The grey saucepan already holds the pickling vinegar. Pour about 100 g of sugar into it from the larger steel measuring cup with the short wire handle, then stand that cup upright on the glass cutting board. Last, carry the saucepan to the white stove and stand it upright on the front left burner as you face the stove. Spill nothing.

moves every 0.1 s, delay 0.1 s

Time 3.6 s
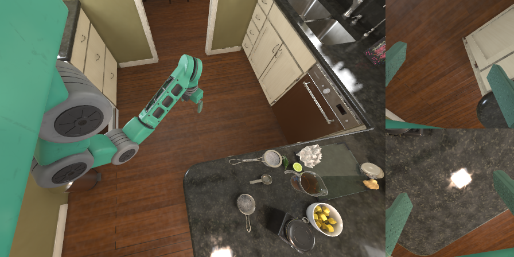C569 R622629161504600503597496477104e528591166 L498655346502600500577499436104e434617280 E579569

hold
R499501502500501499500
R496502504500504498500
R491505510500508496500
R486507517500513494500
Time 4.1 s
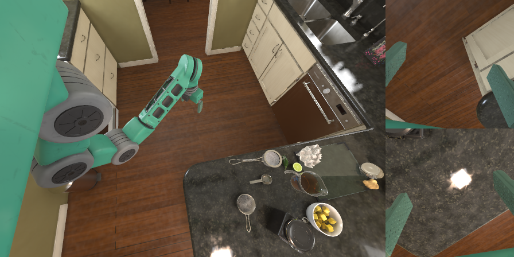C569 R621630163507600502596494471104e526594167 L498655346502600500577499436104e434617280 E579569

R482510523500518492500
R479512526500521491500
R477513528500522490500
R476512528500523489500
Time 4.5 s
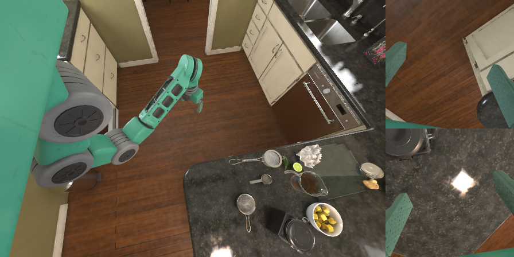C569 R613634173520598498583482447104e512609172 L498655346502600500577499436104e434617280 E579569

R476512528500523489500
R476512527500523490500
R475512528500523490500
R475512527500523490500
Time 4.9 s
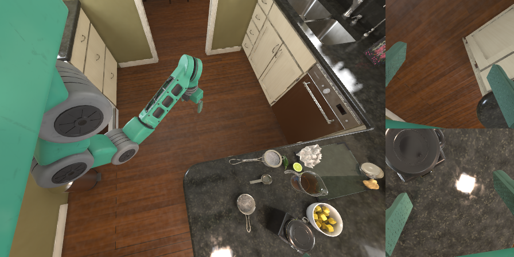C569 R604638183532594491561472426104e501617175 L498655346502600500577499436104e434617280 E579569

R475512527500523489500
R475512526500523489500
R475512526500523489500
R474512527500524489500
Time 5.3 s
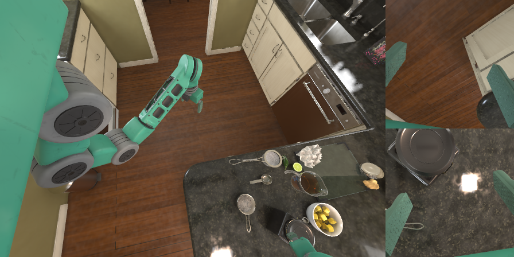C569 R592643195542588477525465410104e484625178 L498655346502600500577499436104e434617280 E579569

R474512527500523490500
R473512527501523490500
R473512526501523489500
R473511526500524489500
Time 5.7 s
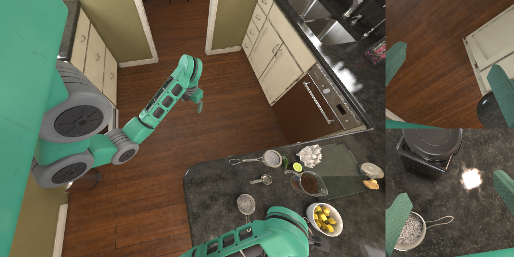C569 R581648206546581464490464407104e478628180 L498655346502600500577499436104e434617280 E579569

R473512526500523490500
R473511527500523490500
R472513526500523489500
R472516526500523489500
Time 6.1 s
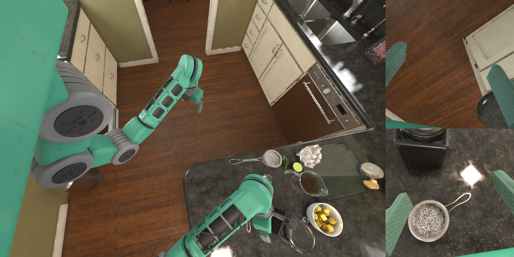C569 R570653216543574449455468416104e477628184 L498655346502600500577499436104e434617280 E579569

R475525522500521491500
R480534516500518492500
R488540508500512495500
R496538500
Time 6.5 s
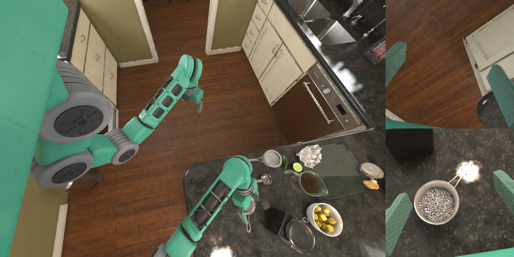C569 R562665223537569438433475431104e479628189 L498655346502600500577499436104e434617280 E579569

R501529497
R502520497
R501511499
hold
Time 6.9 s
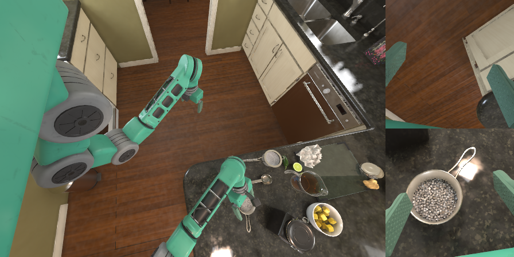C569 R562674222537569438432475431104e478629189 L498655346502600500577499436104e434617280 E579569

R500501499
hold
hold
R504498505
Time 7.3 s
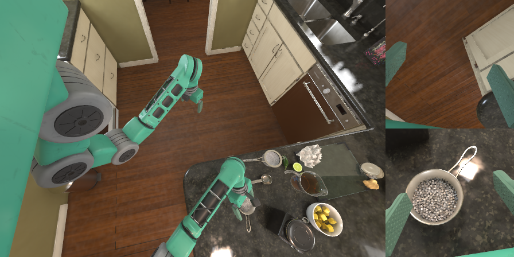C569 R562674222537570438432475431104e478629188 L498655346502600500577499436104e434617280 E579569

R507498509
R509507510
R509520506
R507528500
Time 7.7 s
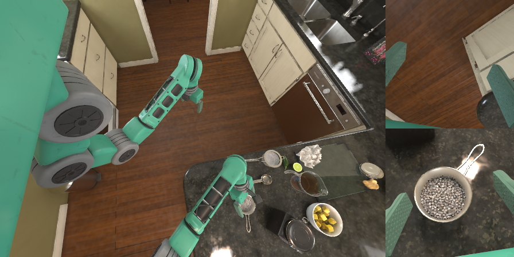C569 R566678225537570438432475431104e481628192 L498655346502600500577499436104e434617280 E579569

R505529496
R504526492
R505521491
R506516492
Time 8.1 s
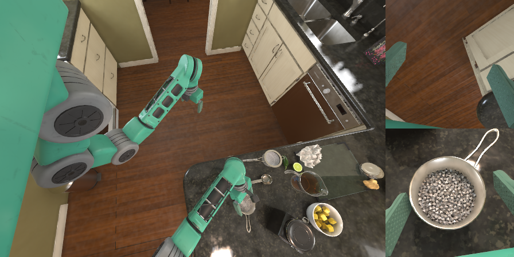C569 R568688222537570438432475431104e482629192 L498655346502600500577499436104e434617280 E579569

R504513493
R503508494
R502505496
hold
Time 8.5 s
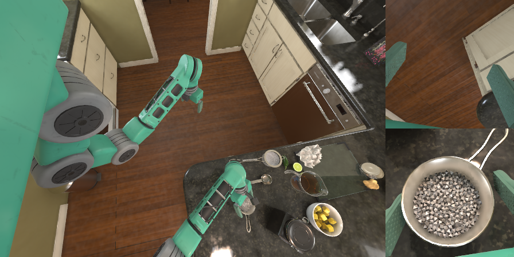C569 R569692220537570438432475431104e483629191 L498655346502600500577499436104e434617280 E579569

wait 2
R500500500500500500460
R500500500500500500460
R500500500500500500460
hold
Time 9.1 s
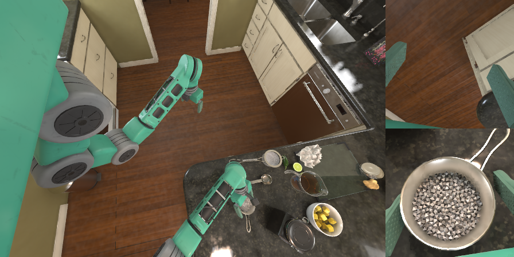C569 R569692220537570438432475431103e483629191 L498655346502600500577499436104e434617280 E579569

hold
R500500500500500500462
hold
hold
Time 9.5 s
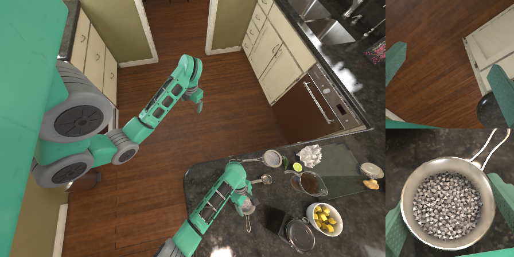C569 R569692220537570438432475431088e483629191 L498655346502600500577499436104e434617280 E579569

hold
hold
R500498500
R500494500
R500485500
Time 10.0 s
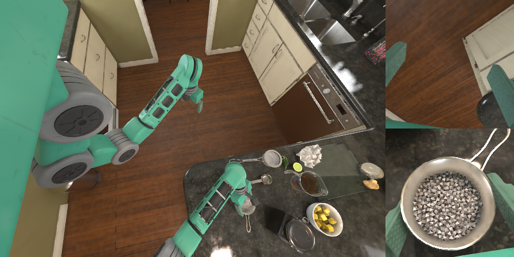C569 R569692220537570438432475431087e482629191 L498655346502600500577499436104e434617280 E579569

R501476500
R501467501
R501461501
R500457501
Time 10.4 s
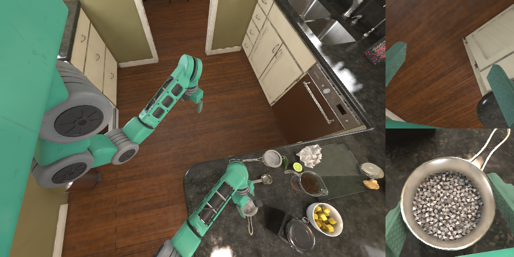C569 R569682220537570439432475431087e481629190 L498655346502600500577499436104e434617280 E579569

R501454500
R501451500
R502450501
R502450501
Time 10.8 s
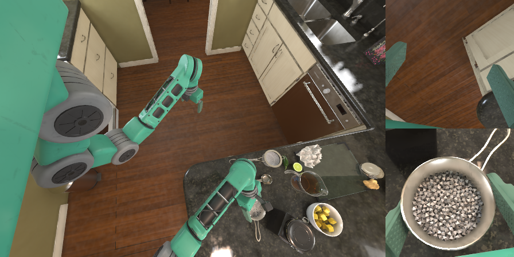C569 R569663220537570439432475431087e482627190 L498655346502600500577499436104e434617280 E579569

R502455501
R502464500
R501475501
R501486501
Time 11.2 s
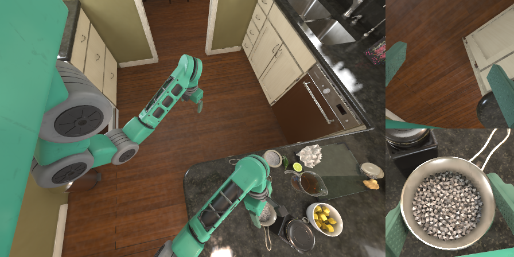C569 R570647220537570439432475431087e484624192 L498655346502600500577499436104e434617280 E579569

hold
hold
hold
hold
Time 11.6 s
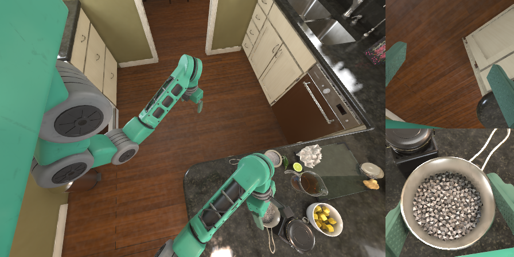C569 R570645220537570439432475431087e484623192 L498655346502600500577499436104e434617280 E579569

E496500
E481498
E458496
E430494
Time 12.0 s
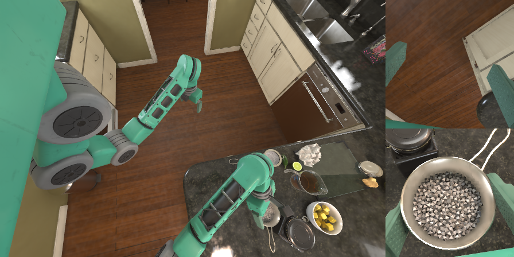C569 R571645223539570440435475428087e486623192 L494655345502600500580499440104e432617277 E577569

E402491
E377489
E357487
E341486
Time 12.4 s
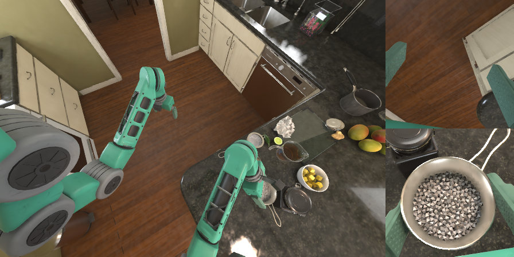C566 R571645253561570462471475408087e506624189 L450655332501600501598499478104e422617244 E552566

E331485
E326485
E330485
E338486
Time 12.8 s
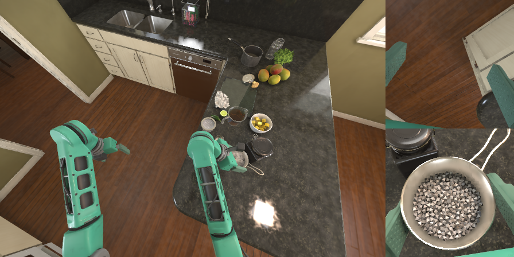C563 R543646294571570512539475411087e537624204 L400656274500600502588499548104e437618190 E511563

E354487
E373488
E397491
E425493
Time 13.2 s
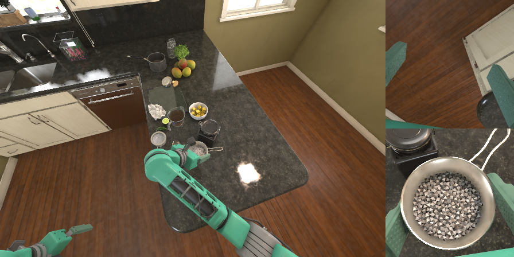C559 R501647307551570551584475451087e549625230 L397657206499600502543499590104e477619160 E475559

E456496
hold
hold
hold
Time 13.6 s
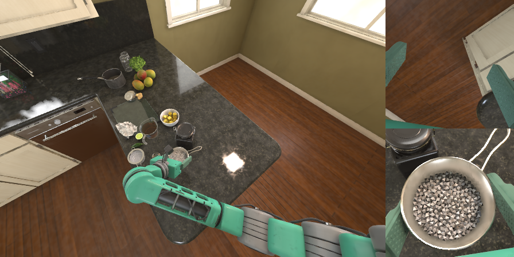C558 R486647305539570560592475469087e549625240 L405657186499600501524499597104e492619157 E463558

hold
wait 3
B502498502
B506494507
B510489514
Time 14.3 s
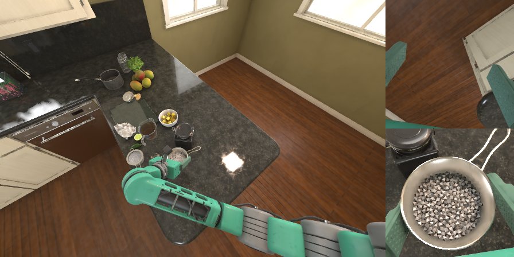C558 R486647305539570560592475469087e549625241 L405657185499600501523499597104e493619157 E463558

B515484520
B520479525
B524475529
B528471534
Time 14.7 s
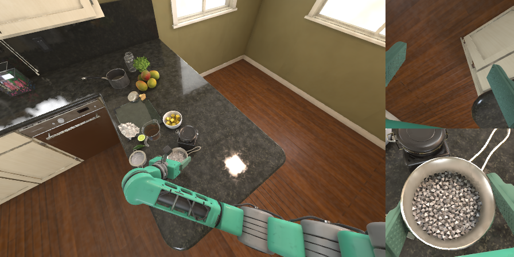C558 R486647305539570560592475469087e549625242 L405657185499600502523499597104e493619158 E463558

B532467540
B535464544
B539461548
B542458552
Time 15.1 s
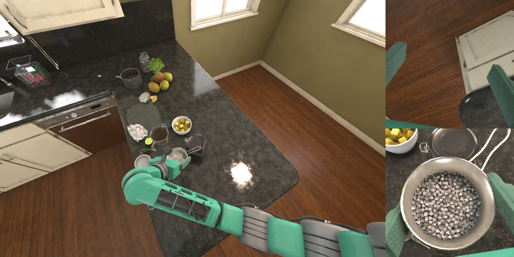C558 R486647305539570560592475469087e549625240 L405657185499600502523499597104e493619157 E463558

B545455556
B547453558
R500499500 B549451560
B551450562
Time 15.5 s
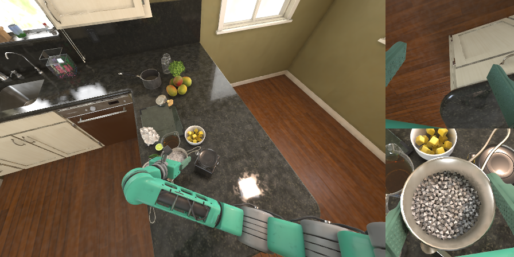C558 R486647305539570560592475469087e549625244 L405657185499600502523499597104e494619160 E463558

B552450563
B552449563
B553448565
B553448564
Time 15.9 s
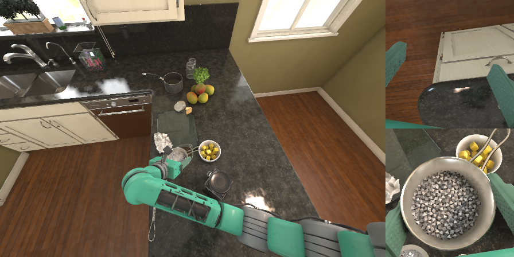C558 R486647305539570560592475469087e549625244 L405657185499600502523499597104e494619160 E463558

B552449563
B550451561
B548453559
B547454558
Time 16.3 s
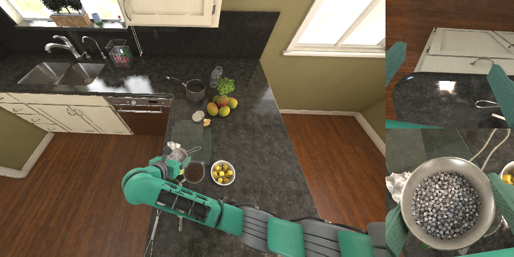C558 R486647305539570560592475469087e549625244 L405657185499600502523499597104e494619160 E463558

B544457554
B541459550
B537462546
B534465543
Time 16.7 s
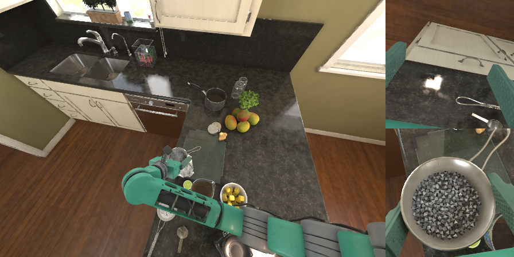C558 R486647305539570560592475469087e549625243 L405657185499600502523499597104e494619159 E463558

B530468539
B526472533
B522477528
B518482523
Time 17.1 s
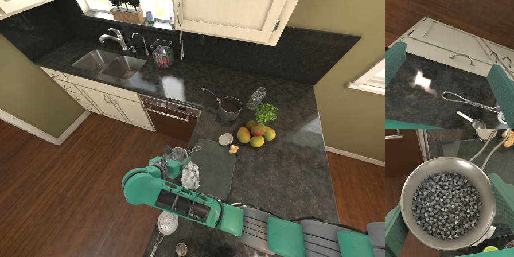C558 R486647305539570560592475469087e549625241 L405657185499600502523499597104e493619158 E463558

B513486517
B509490511
B504495505
hold
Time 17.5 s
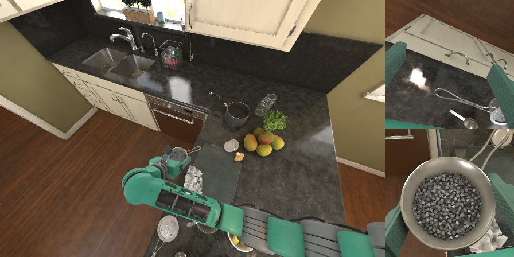C558 R486647305539570560592475469087e549626240 L405657185499600502523499597104e493619157 E463558

hold
hold
hold
R505500504
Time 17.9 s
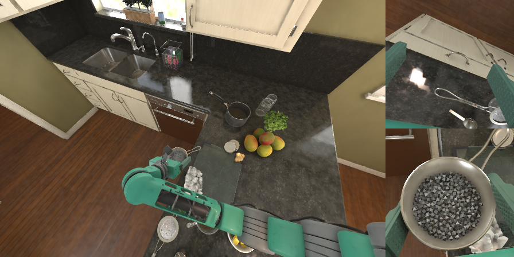C558 R486647305539570560592475469087e549625240 L405657185499600501523499597104e493619157 E463558

R511501509
R522503518500499500500
R532504527500498500500
R542504534500497500500
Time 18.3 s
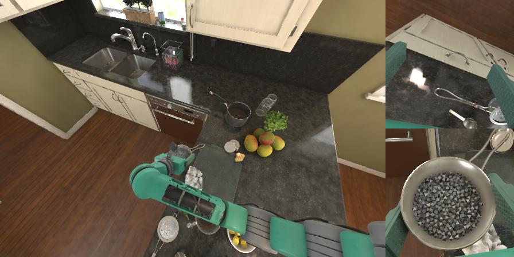C558 R492648310538570560592475470087e552627240 L405657185499600501523499597104e493619157 E463558

R547505538
R549505540501498499500
R549505540501497500500
R550505540501497500500
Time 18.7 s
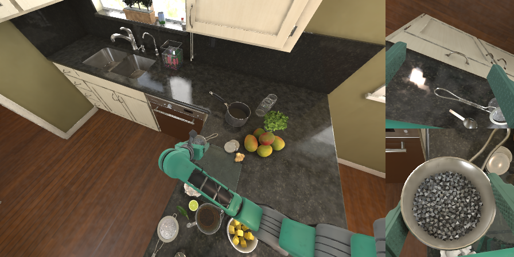C558 R513651327536570562593475474087e567632238 L405657185499600502523499597104e493619157 E463558

R550506541500497500500
R549505540500497499500
R548505540500497499500
R548505540500496498500
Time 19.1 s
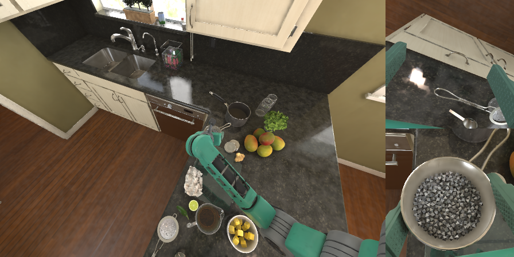C558 R533653343534570563594475478087e573633236 L405657185499600502523499597104e493619157 E463558

R549505541499495498500
R548505540498494497500
R548505539498493497500
R547505539497492496500
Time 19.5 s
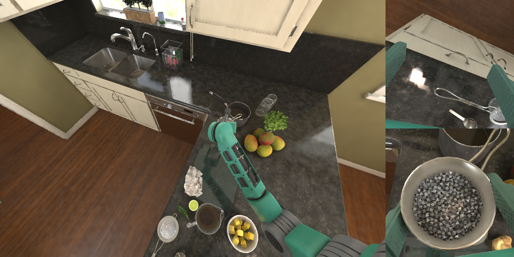C558 R550655358531571563595472485087e574634237 L405657185499600502523499597104e493619157 E463558

R547505539496490494500
R546505540495489493500
R546504540494487492500
R545504539492485490500
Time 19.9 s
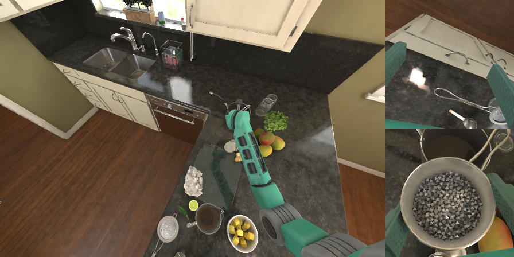C558 R571658375528573563593463502087e575632246 L405657185499600502523499597104e493619157 E463558

R544504539491483488500
R542504538491482487500
R540503535490481487500
R537503533490481487500
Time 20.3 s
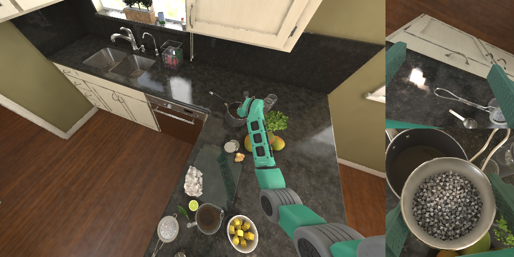C558 R586660388526576560584451526087e576630256 L405657185499600502523499597104e493619157 E463558

R531502530491481486500
R519501523493481485500
R509501517494481484500
R502500513496481484500
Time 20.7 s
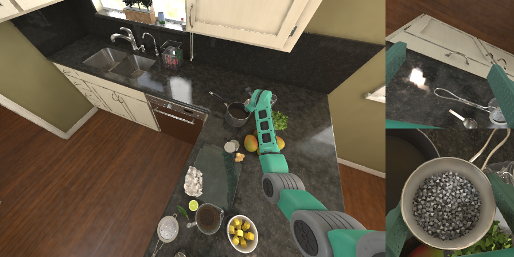C558 R597662400526578558559440554087e579624269 L405657185499600502523499597104e493619157 E463558

R499500511497481484500
R498500511498481484500
R496500511499481484500
R496499510500482483500
